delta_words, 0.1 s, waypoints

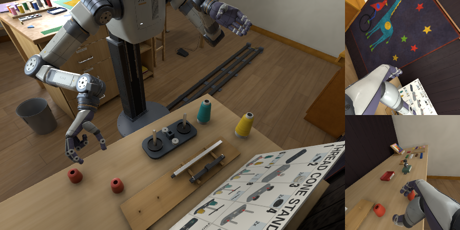R -243 518 322, 49 65 -58, -76 0 -65, 60, tips 15 9 124, 24 84 125, 6 84 126, -10 40 66, -21 39 60. L 225 253 708, -4 2 -100, -97 -22 4, 96, tips 15 12 123, 21 -106 124, 4 -106 125, -13 -107 122, -28 -104 102. Base. Camera 601, 2 73 69, 100 -2 0

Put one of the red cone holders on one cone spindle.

R left 57 down 13 near 38 tipnear 1 cw 1 close 1t500500500i500500500m500500499r500500500l501500499 L right 0 tipaway 0 B500501500
